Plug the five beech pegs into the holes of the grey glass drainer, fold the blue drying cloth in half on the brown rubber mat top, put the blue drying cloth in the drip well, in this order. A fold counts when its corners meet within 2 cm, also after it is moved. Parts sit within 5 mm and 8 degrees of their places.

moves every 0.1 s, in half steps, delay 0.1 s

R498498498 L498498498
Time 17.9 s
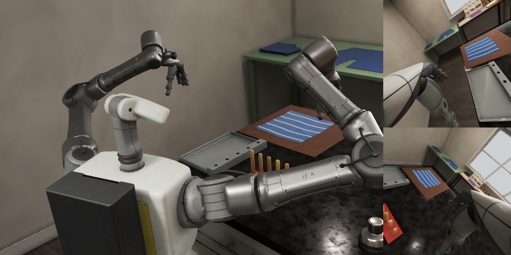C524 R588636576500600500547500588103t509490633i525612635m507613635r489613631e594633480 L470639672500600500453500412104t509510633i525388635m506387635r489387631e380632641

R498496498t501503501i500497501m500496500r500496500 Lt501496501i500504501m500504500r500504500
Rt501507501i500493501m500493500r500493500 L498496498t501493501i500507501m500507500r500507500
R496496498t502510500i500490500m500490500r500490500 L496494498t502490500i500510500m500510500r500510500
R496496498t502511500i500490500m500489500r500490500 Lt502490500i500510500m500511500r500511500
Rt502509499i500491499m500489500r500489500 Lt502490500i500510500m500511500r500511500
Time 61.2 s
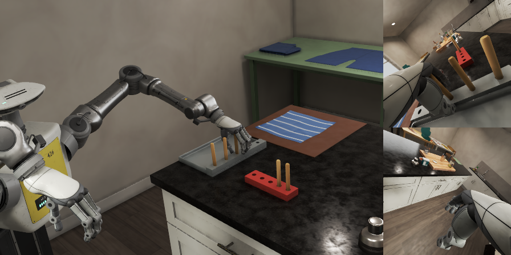C524 R426636446500600500594500466071t511507634i525595636m506595635r489596631e333633427 L524707656520597484423526559048t513481634i525418635m506417635r489417632e418640713

L498510504502494504500t500497500i500503500m500502500r500503500
L498484504502488504500t501494500i500506500m500506500r500507500
L500448502500482500500t501491500i500509500m500509500r500505500
L496414502500478498500t501496500i500505500m500504500r500506500
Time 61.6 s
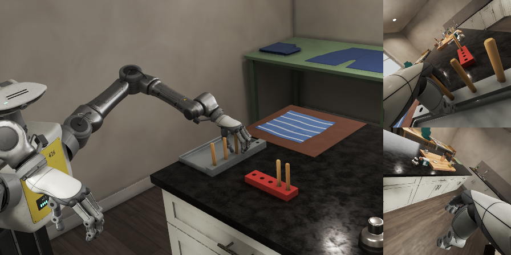C524 R427636447500600500594500466071t511507634i525595636m506595635r489596631e333633427 L524705656519597486419523554040t514477634i525422635m506421635r489422632e418639713

L492400500500476498500t501497500i500505500m500505500r500505500
L496402496500476500500t500497500m500504500
L504406488500474500500
L510416478500472500500i500502500m501500500
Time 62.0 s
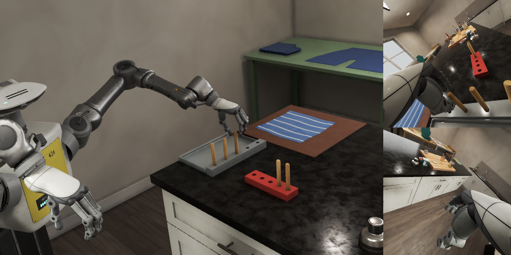C524 R426635447500600500594500466071t511507634i525595636m506595635r489596631e333633427 L524684656522597490411524539029t515472634i525428635m506428635r489427632e413633714

L521440456500470500500t500493499i499504499m500501500e546510481
L531466433500468502500t500501500i499500500m500499500
L539488415500468502500t500500501i500499500m500501500
L542502407500470502500t500502500
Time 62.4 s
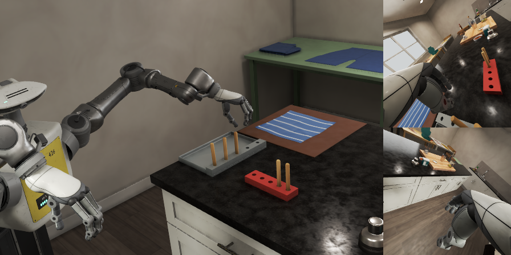C524 R427636447500600500594500466071t511507634i525595636m506595635r489596631e333633427 L529673645522597495404523517024t515469634i524430635m507428635r489428632e421635710

L544506405502470502500
L542508405502470500500
L540508405502470500500
L542508405500470502500e588524392
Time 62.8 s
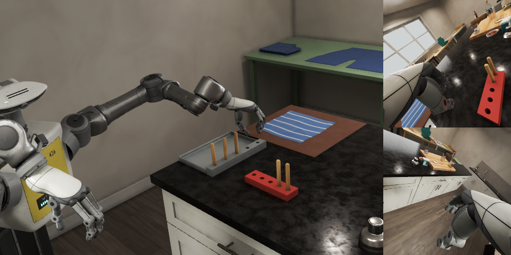C524 R427636447500600500594500466071t511507634i525595636m506595635r489596631e332633427 L539674626522598500403522494025t515470634i525429635m507429635r489428632e443644695

L542510405500470502500e582516381
L542510407502470502500e572512375
L542508407502470502500
L540508411502472500500
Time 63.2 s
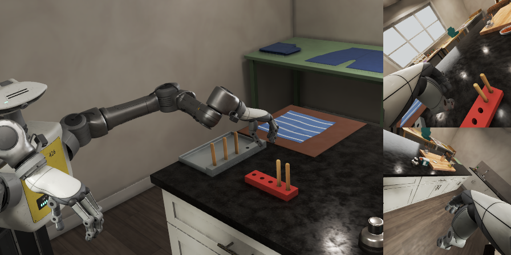C524 R427636446500600500594500466071t511507634i525595636m506595635r489596631e332633427 L548676606519598505406519472025t515470634i525429635m507429635r489428632e460648671

L533508429500478500500
L521506452500484500500
L510502476
hold
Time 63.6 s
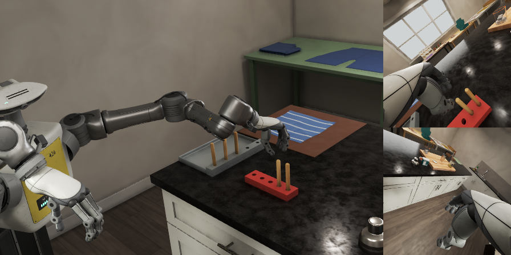C524 R427636446500600500594500466071t511507634i525595636m506595635r489596631e332633427 L555677591517598508411519458025t515470634i525429635m507429635r489428632e467649648

hold
hold
hold
hold
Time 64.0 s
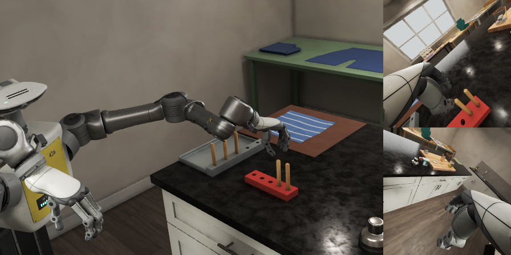C524 R426636446500600500594500466071t511507634i525595636m506595635r489596631e332633427 L555677591517598508411519458025t515470634i525429635m507429635r489428632e468649646

hold
hold
L498500504
L500500506
hold
